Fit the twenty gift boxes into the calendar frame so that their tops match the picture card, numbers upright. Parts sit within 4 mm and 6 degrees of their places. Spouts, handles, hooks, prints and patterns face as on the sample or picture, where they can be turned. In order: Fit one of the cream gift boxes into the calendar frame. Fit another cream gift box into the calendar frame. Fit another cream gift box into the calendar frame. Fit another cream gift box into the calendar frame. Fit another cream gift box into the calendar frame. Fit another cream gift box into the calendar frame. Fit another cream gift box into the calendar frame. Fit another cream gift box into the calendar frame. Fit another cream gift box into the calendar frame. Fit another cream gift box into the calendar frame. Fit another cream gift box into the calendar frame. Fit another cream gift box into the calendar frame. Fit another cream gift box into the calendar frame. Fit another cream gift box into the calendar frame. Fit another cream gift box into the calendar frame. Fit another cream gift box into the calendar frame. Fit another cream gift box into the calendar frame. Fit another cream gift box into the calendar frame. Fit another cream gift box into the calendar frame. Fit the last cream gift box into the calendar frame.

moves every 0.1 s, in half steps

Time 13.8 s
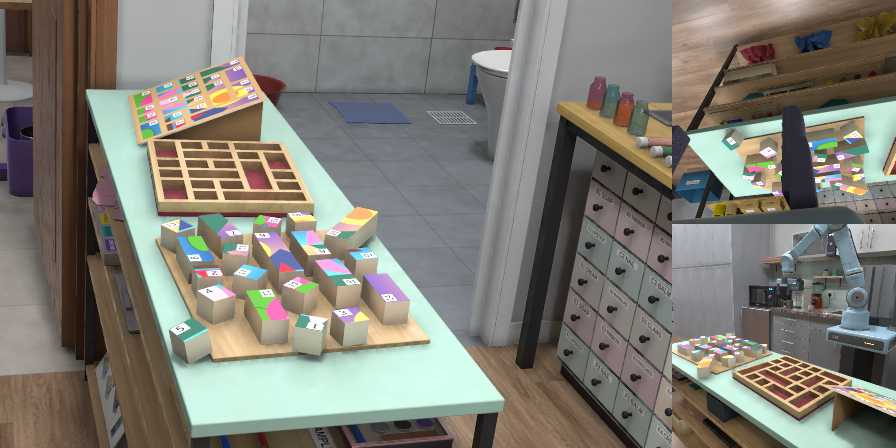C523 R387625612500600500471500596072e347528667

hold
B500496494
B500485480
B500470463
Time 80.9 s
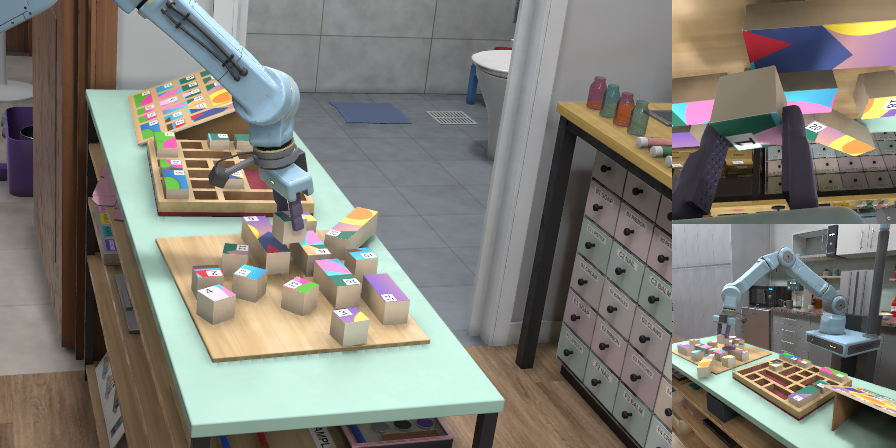C523 R497671656521597512448501586038e418577648

R464500618500458500500
R463500620501458502500
R464500618501458502500
R462500614500458500500
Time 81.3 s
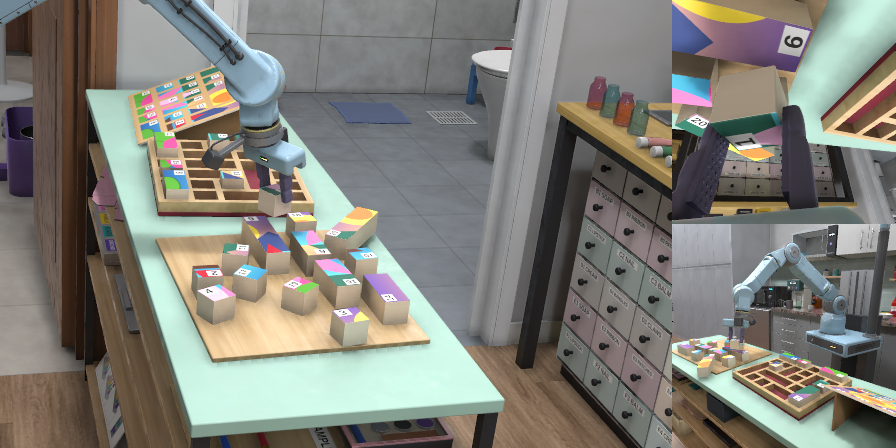C523 R489671682516597518424500565038e416574656

R459500618502458499500
R461498612500460500500
R462498610500460500500
R459498613500458500500
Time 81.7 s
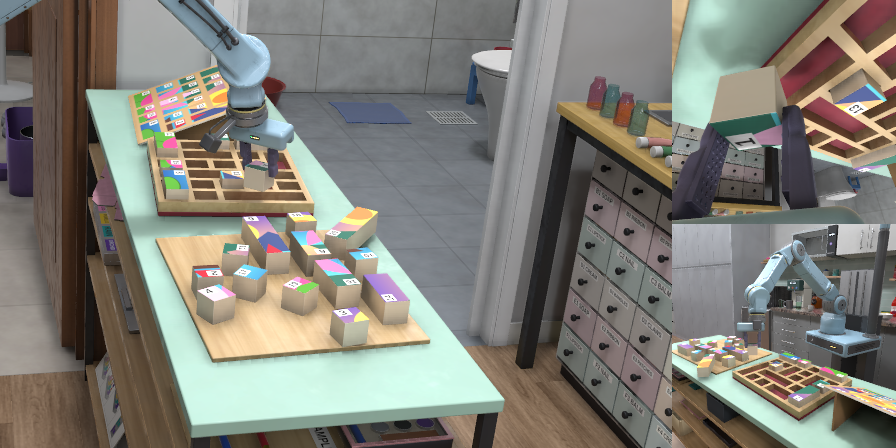C523 R479671707510597522408501538038e415573665

R457500612500458500500
R459500607500458500500
R459500607501458502500
R458500605501460502500
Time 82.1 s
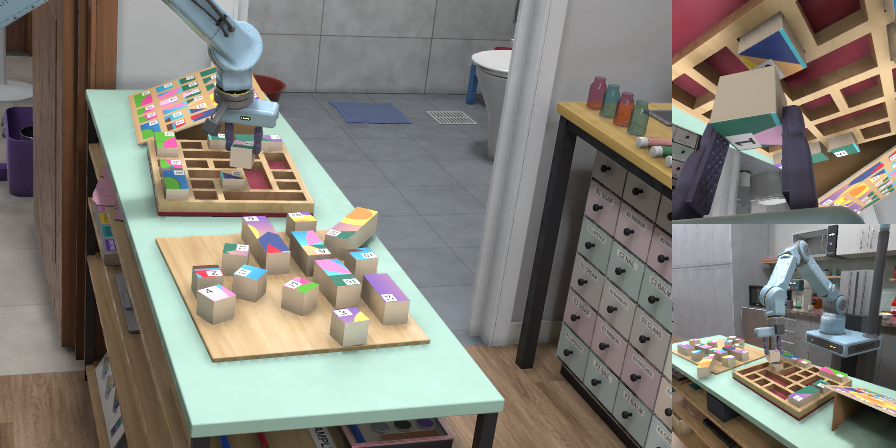C523 R470671730502597524400500507038e416575675

R459500602500460500500
R462500592502462499500
R471510569502472499500
R481520547500482500500
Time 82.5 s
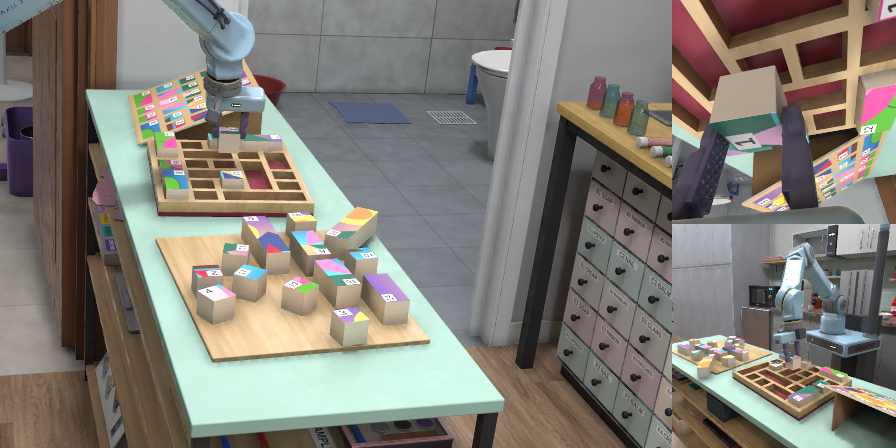C523 R462672748496597524402501482038e416579685

R489530528500490500500
R496536511
R500528500
R499516498500500500500
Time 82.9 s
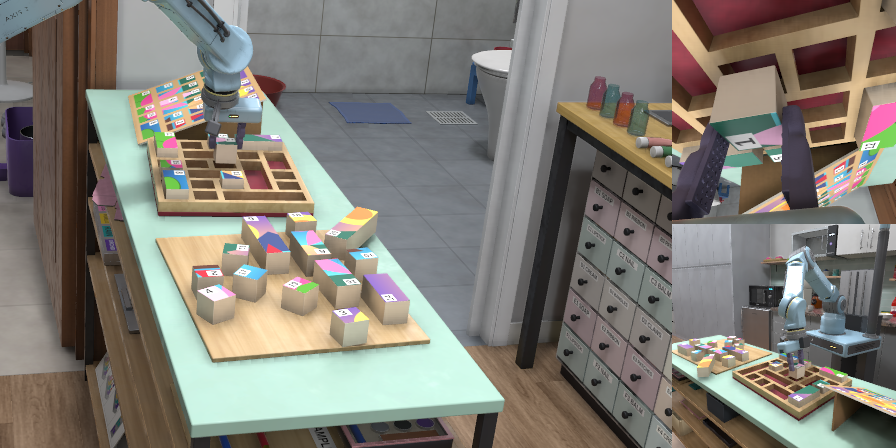C523 R462678751495597524402500479038e418583688

R500506500
R500502500
hold
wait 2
R501502497
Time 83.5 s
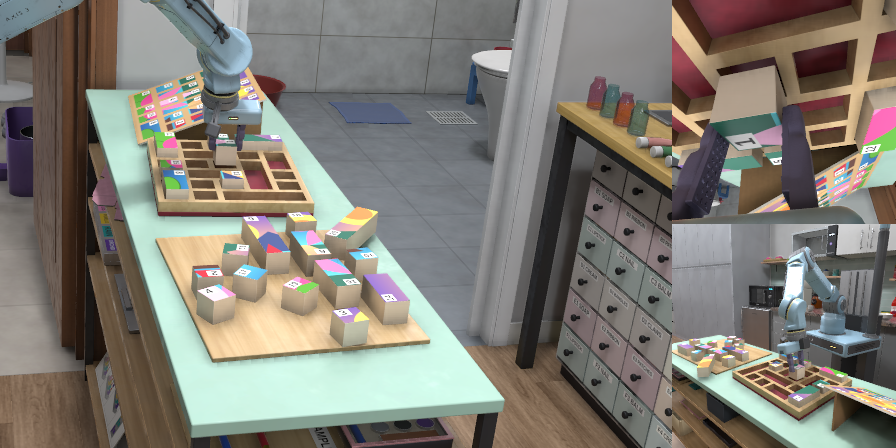C523 R461679751495597524402500479038e419583688

R501504497
R501506497
R502508499
R500508500
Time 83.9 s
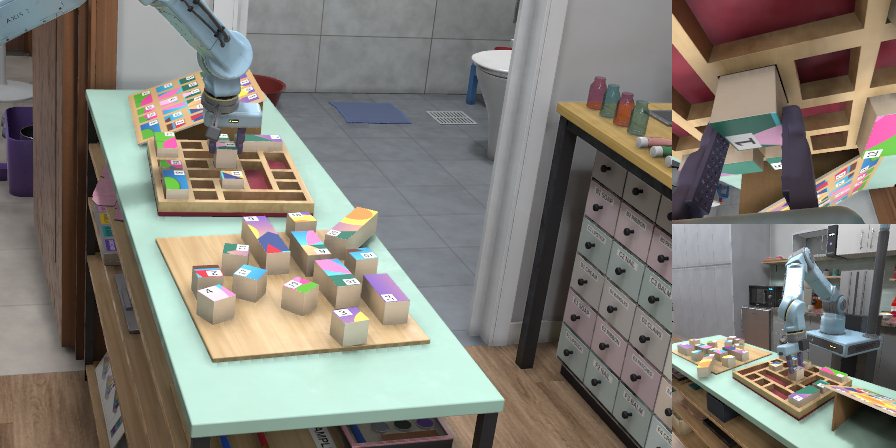C523 R462681750495597524402500479038e419584688

R500510500
R500510500
R500512500
R500510500
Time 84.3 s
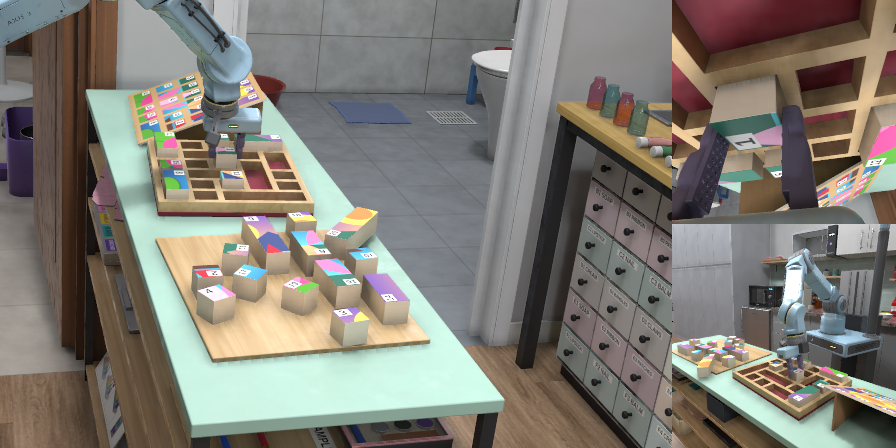C523 R462683750495597524402500479038e420586689

R500510500
R502510499
R500508500500500500510
R500506500
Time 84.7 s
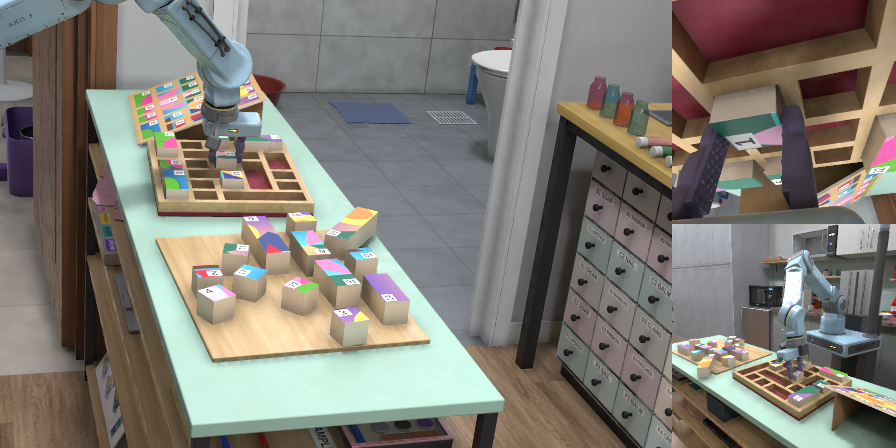C523 R462685750495597524402500479041e420587689

hold
hold
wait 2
R500492500
R500480500
